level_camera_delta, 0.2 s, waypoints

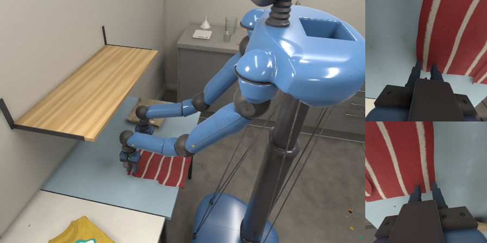R -193 1054 1110, 0 100 0, -98 0 21, 30. L -240 1054 907, 0 100 0, 98 0 -21, 28. Base. Camera 1851, 2 62 78, 100 -2 0

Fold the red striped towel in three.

R500510500500500500500 L500510499500500500500 B500500500
